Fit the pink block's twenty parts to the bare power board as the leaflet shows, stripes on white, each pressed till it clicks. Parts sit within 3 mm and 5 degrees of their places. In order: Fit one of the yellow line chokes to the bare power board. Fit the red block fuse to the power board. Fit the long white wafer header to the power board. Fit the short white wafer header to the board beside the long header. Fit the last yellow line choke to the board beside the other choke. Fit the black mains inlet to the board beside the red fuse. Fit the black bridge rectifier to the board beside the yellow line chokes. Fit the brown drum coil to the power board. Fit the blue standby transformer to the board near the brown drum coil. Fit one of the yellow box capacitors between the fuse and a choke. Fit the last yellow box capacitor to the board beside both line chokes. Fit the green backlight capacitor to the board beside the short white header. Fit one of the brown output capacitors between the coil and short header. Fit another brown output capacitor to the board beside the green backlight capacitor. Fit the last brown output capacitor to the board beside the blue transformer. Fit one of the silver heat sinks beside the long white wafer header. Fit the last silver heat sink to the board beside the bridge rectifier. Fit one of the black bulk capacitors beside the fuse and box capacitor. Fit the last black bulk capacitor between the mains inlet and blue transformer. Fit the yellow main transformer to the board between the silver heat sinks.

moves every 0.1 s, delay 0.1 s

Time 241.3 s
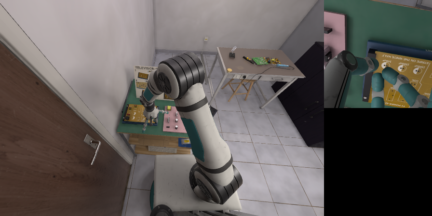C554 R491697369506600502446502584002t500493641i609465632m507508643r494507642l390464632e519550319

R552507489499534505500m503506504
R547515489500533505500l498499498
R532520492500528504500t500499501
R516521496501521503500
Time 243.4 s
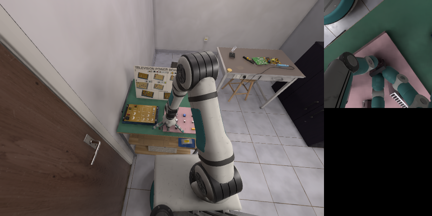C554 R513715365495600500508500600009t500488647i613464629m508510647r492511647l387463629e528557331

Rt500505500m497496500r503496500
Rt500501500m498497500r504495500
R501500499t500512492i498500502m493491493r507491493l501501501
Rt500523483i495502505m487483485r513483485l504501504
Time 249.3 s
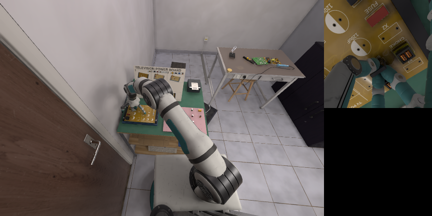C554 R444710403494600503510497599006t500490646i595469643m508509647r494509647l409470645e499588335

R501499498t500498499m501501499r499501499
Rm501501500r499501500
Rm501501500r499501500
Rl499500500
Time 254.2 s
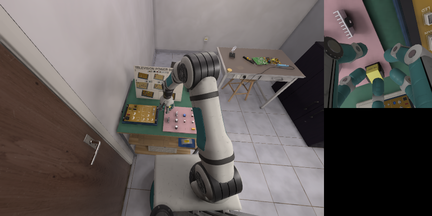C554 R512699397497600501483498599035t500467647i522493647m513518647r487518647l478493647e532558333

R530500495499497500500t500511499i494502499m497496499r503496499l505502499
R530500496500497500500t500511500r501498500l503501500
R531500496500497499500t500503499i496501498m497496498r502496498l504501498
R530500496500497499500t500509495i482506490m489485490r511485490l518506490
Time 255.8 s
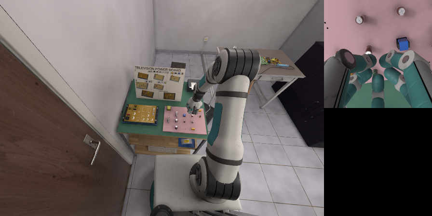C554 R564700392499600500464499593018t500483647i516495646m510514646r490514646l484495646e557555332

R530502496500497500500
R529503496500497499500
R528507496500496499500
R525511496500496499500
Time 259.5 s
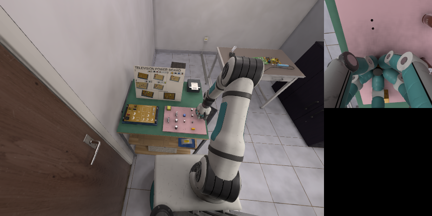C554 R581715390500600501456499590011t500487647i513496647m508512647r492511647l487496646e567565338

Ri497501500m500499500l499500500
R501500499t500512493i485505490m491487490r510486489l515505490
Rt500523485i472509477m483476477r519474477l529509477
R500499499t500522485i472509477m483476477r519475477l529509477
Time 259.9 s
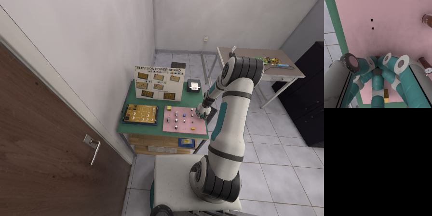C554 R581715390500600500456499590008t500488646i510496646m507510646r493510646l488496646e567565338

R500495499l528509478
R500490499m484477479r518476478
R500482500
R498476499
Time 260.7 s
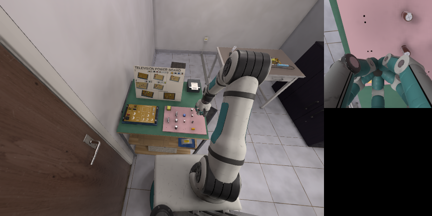C554 R573701390500600501456499590006t500489646i510496646m507509646r493510646l489497645e560554331

R448497501t500521485i473509477m483477478r518475477l528508478
R448499501t500521486i474509478m483478479r518476478
R448500500t500522485i472509477m482476477r519474476l529509477
R448499500t500521485i473509478m483477478r518475477l528508478
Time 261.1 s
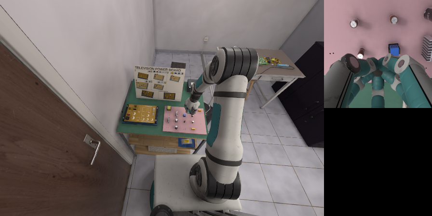C554 R550699390500600501456500590006t500489646i510497646m506509646r493509646l489497645e548553331

R448499500t500522485i472509477m482476477r519474476l529509477
R448499501t500524482i469510472m480474473r521472471l532510472
R448499501t500522485i472509477m482476477r519474476l529509477
R448499500t500524482i469510473m480474473r521472472l532510473
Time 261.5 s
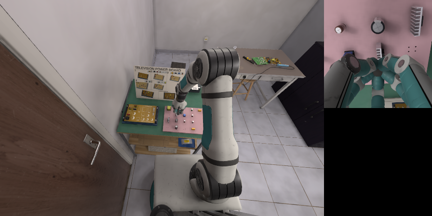C554 R527699391500600501456500590006t500489646i510497646m506509645r493509646l489497645e536555331

R448499500t500526480i467510470m479472470r522471469l534510470
R448499500t500527479i466511468m478471468r522469467l535510468
R448499501t500528478i465512466m478470466r523468465l536511466
R449499501t500526481i467511470m479472470r522470469l534510470
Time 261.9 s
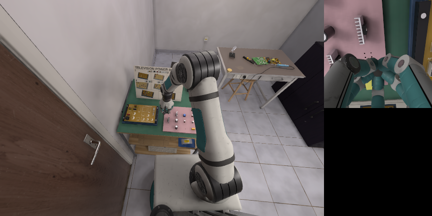C554 R504699391500600500456500590006t500489646i510497645m506509645r493509646l489497645e524558330

R449499500t499521485i472509477m482477477r519475476l529508477
R448499500t499523484i471509475m481475475r520473474l531509475
R448500500
R450502501
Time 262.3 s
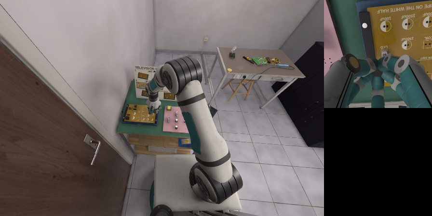C554 R481699391500600500456500590006t500489646i510497645m506509645r493509646l489497645e513563330

R459507500
R470513500t499524482i469510472m480474473r521472471l532510472
R484515500t499527479i466511468m478471468r523469467l535510468
R495514499t499527479
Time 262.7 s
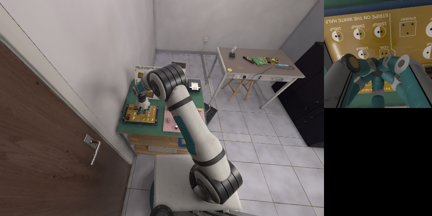C554 R464704391500600500456500590006t500489646i510497645m506509645r493509646l489497645e506571331

R501510499t499528478i465511466m477470466r523468465l536511466
R502506499t499528478
R501503499t499528478
Rt499528478
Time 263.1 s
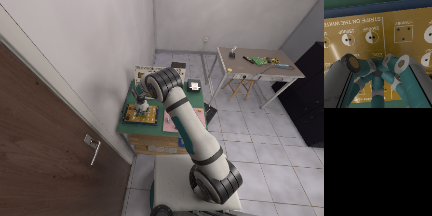C554 R464708391500600500456500590006t500489646i510497645m506509645r493509646l489497645e505573332

hold
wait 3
R502498499
hold
hold
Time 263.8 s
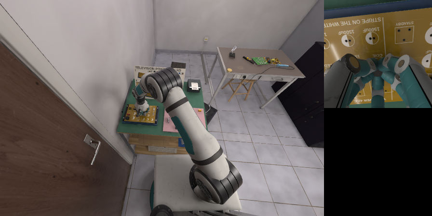C554 R464708391500600501456499590006t500489646i510497645m506509645r493509646l489497645e505573332

hold
R501499500
R501500500
R501502499501500500500
R501503499
R501503499
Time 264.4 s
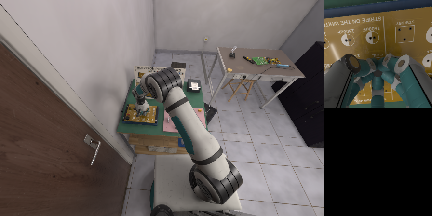C554 R464709392500600501456499590006t500490646i510497645m506509645r493509646l489497645e505573332

R501504499
Rt499527478i465510466m477471467r524469465
Rt499527479
Rt499527478
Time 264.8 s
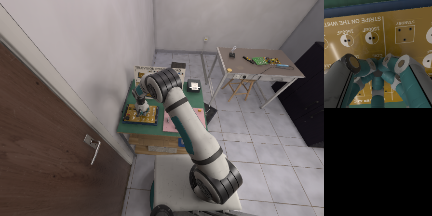C554 R463709392500600502456498590006t500490645i510497645m506509645r493509646l489497645e504574333

Rt499527479
Rt499527479i465510467
R501501499t499527479
R501498499t499527479
R501498498t499527479
Rt499527479
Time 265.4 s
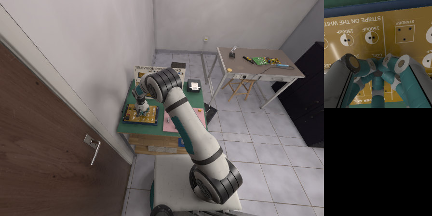C554 R464709392500600501456499590006t500490645i510497645m506509645r493509646l489497645e505573332

R501499498t499527479
R501501498t499527479
R501502499t499527479
R501503499t498527479
Rt498527479
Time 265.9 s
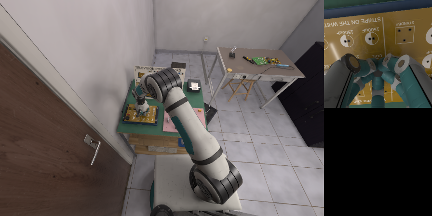C554 R463709392500600502456498590006t500490645i510497645m506509645r493509646l489497645e505574332

Rt498527479
Rt498527479
Rt498527479
Rt498527479m477471466
R501501498t498527479
R501498498t498527479
Rt498527479
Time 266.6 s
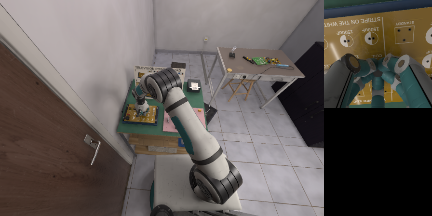C554 R463709392500600501456499590006t500490645i510497645m506509645r493509646l489497645e505573332

Rt498527479
R501499498t498527479
R501501499t498527480
R501502499t498527480
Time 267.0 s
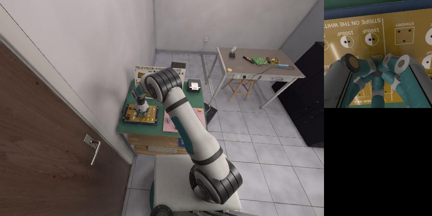C554 R463709391500600501456499590006t500490645i510497645m506509645r493509646l489497645e505573332

R501502499t498527479
Rt498527479r524469464
Rt498527479
Rt498527479m477471467
Rt498527479
R501500499t498527479
R501502499t498527479
R501504499t498527479
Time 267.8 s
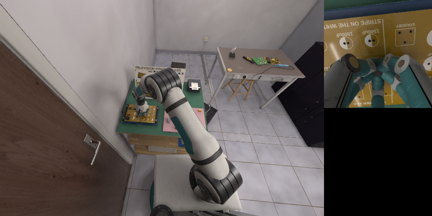C554 R463710391500600501456499590006t500490646i510497645m506509645r493509646l489497645e504574332

R501507499t498527479
R501509499t498527479
Rt498527479r524469465l537511466
R501508499t500528478i465511466m478469466r523468465l536511466
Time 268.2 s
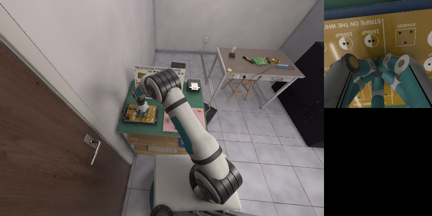C554 R463711392500600502456498590006t500490646i510497645m506509645r493509646l489497645e504575333

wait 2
R501503499
R501500499t500522484i472509476m482475476r519475475l529509476
R501499499t500508495i489503493m493491493r507490493l511504493
Rt500499500i499500500m500499500r500499500l501500500
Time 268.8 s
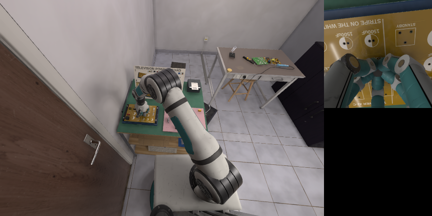C554 R463710391500600501456499590007t500488646i510496646m507509646r493510646l488496646e504574332

Ri500500499m500501500r499500500l499500500
Rt500500499i500500499r500500499
Rt500500499i500500499m500500499r500500499l500500499
Rt500498499i502500499m501502499r499502499l498499499
Rt500497499i503499499m502503499r499503499l497499499
Rt500497500r499503500
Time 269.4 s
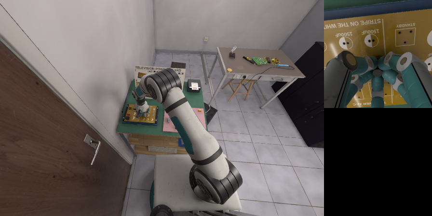C554 R464711391500600501456499590013t500485645i513496645m508512645r491512645l486495645e504574332

Ri502499500r499502500l499500500
R501498499t500499501i502499501m501501501r499501501l499500501
R501495499t500499501i502500502
R501492499t500499501i502500502m501501501l499499501
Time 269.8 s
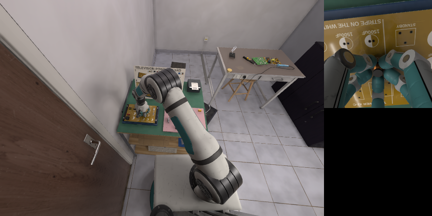C554 R464710391500600501456499590018t500483646i516495645m510514646r490514646l484495646e505574332

R501487499m501501501
R503484499t500497500i502499500m502502501r499502500l498499501
R515482499500496501500t500495500i504498500m503504501r497504500l495499501
R529482500500492500500t500496500
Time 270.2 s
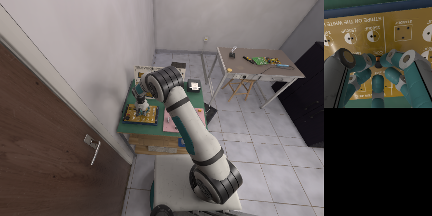C554 R466704391499600501454498589023t500480646i518494646m511516647r489516646l482494647e507569330

R543487500500488500500i503499500l497499500
R550494499500485500500
R553498499499483500500
R553499499499483499500
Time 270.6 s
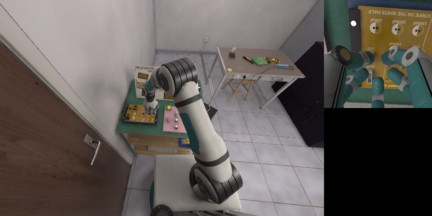C554 R486701392499600501436499577028t500478647i521493646m513518647r487518646l479493647e518561331

R554500499500483499500
R554499499500483499500
R553499499500483500500
R553499499500483500500
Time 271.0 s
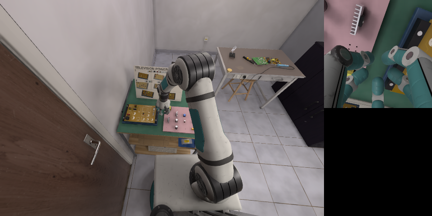C554 R509701392499600500419499558028t500478647i521493646m513518647r487518646l479493647e529557332

R553499499500483499500
R553499499500483499500
R553500500501483499500
R552501499500483499500
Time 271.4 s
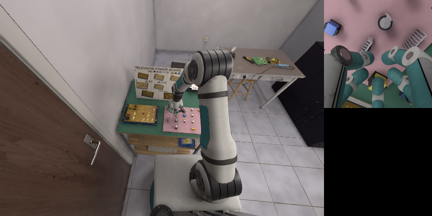C554 R532701392499600501406499535028t500478647i521493646m513518647r487518646l479493647e540556332

R545506499500483499500
R536511499500483499500
R523513499500486499500
R511511500500490500500
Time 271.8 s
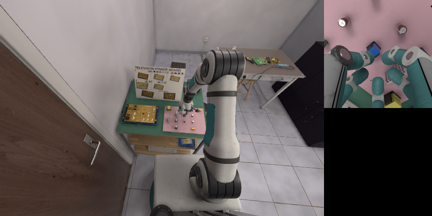C554 R547705392500600500401500511028t500478647i521493646m513518647r487518646l479493647e548558335

R503507499501495500500
hold
hold
hold
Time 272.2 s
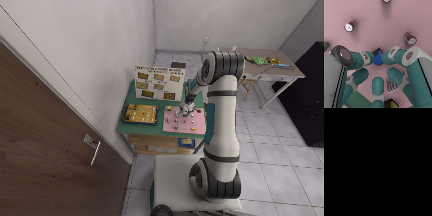C554 R548707392500600501400500507028t500478647i521493646m513518647r487518646l479493647e549559336

R501508500499500500500
R501516500499501499500
R501517499
R500513499
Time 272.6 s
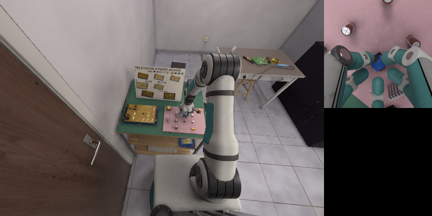C554 R548713392501600499400501508028t500478647i521493646m513518647r487518646l479493647e548563339

hold
R501501499
hold
Rt500503500i497501500m498496500r502498500l503501500
Rt500505500i496502500m497495500r503496500l505501500
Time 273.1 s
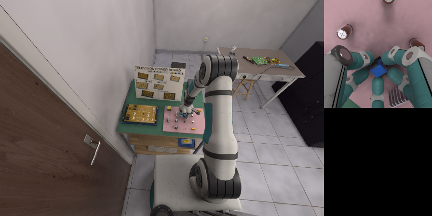C554 R548715392501600500400501508028t500478647i521493646m513518647r487518646l479493647e548564340

Rt500505500i496502500m496495499l505502500
Rt500505500i495502500m496495499r503496500l505502500
Rt500500499i495501500m499499499r500499500l505502500
Ri495501500l501500500
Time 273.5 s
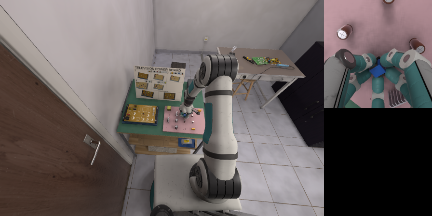C554 R548714392501600500400501508020t500482647i516495647m511514648r489515647l484495647e548564340

R500500499t500507497i493502496m494492495r505493496l508502495
Rt500519491i478507485m484479485r515480485l524507484
Rt500528482i466511471m477469471r522470471l536512470
R501499499t500530478i463511466m476467465r524467466l539512465
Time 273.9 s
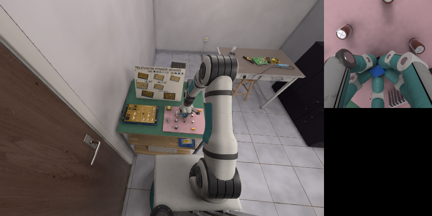C554 R548715392501600500400501508017t500484646i514496646m510513647r490514646l485496646e548564340

R501496499r524468467l538511466
R501491499
R501482499m475468466r524469468
R501473499
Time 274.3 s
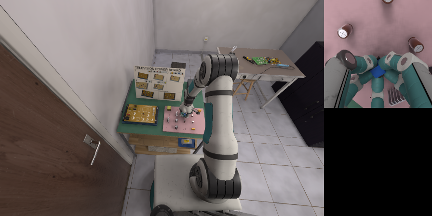C554 R548712392501600500400501508016t500484646i513497646m510512646r490513646l486497646e548562338

R491469499
R475471497
R460478496
R452489495l538509467
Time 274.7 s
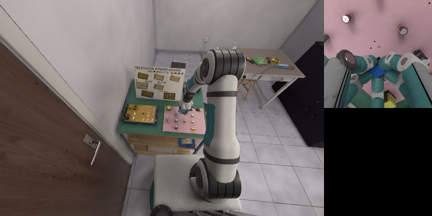C554 R541700392501600500400501508016t500484646i513497646m510512646r490513646l486497646e543554331

R449497494
R448499494
R449499494
R449499494
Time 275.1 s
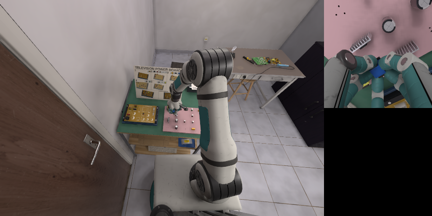C554 R518699389501600500400501508016t500484646i513497646m510512646r490513646l486496646e532554330

R449499495
R449499494
R449499494
R449499494
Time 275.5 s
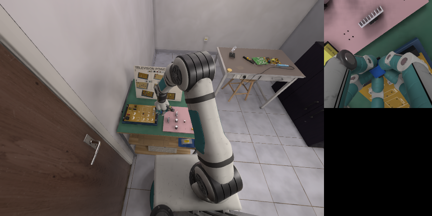C554 R496699387501600500400501508016t500484646i513497646m510512646r490513646l486496646e520557328

R449499494500499501500i464509467m474469466r525470468l538508467
R449499495
R449499495
R449500494
